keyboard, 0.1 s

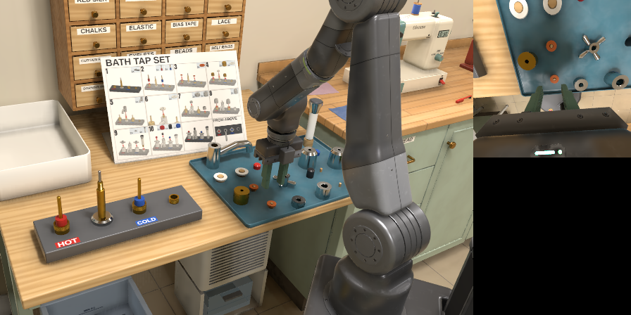R 156 674 1036, -1 100 0, 86 1 51, 37. Camera 760, 5 51 86, 100 -9 0

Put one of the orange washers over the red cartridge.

> d1 f1
